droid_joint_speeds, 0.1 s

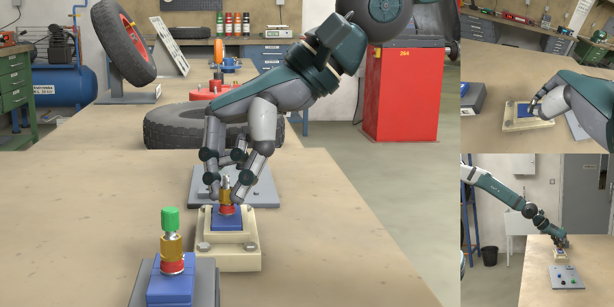R joints 18 13 111 12 38, 619 -149 62, 32 29 -90, 67 -74 0, 2, tips 15 34 124, 16 57 125, 7 44 64. Torso joints 486. Camera 787 335 240, -32 -91 -26, -94 34 -1

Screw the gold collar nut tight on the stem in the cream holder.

[-0.01, 0.00, -0.04, 0.08, -0.09, 0.99, -0.014, -0.045, 0.014, -0.013, 0.043, 0.019, 0.000, 0.000, 0.009, 0.000]
